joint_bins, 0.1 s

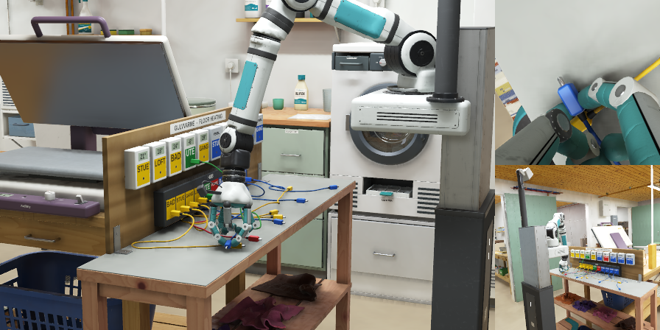R joints -37 58 105 63 18 58, 430 360 21, -5 30 -95, 14 -94 -30, 39, tips 0 28 100, 12 -2 143, 16 22 108, -16 22 108, -13 -2 143. Torso joints 831. Base. Camera -345 2102 562, 38 -91 -18, -92 -38 0

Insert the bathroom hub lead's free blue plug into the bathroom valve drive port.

123 124 130 101 128 166 62 128 128 128 128 128 128 128 128 128 128 128 128 128 128 128 128 128 128 128
